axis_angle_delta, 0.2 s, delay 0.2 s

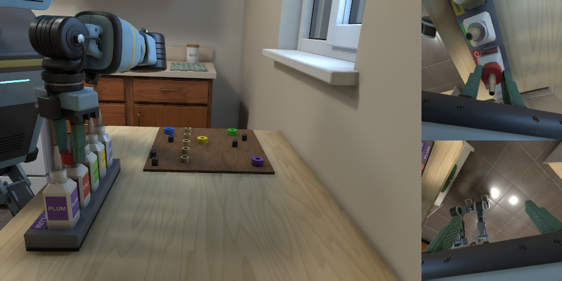R 358 -279 1041, 0 0 -100, 0 -100 0, 110. L 510 -6 921, -1 0 -100, 99 16 -1, 33. Base. Camera 1062 -317 1153, -56 76 -32, 80 60 4

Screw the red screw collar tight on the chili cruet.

right position: 0.0 0.0 0.0
left position: 0.0 -0.1 -0.2; rotation: -0.01 -0.01 -1.00 54.4; gripper: 1.9
base: 0.0 0.0 0.0
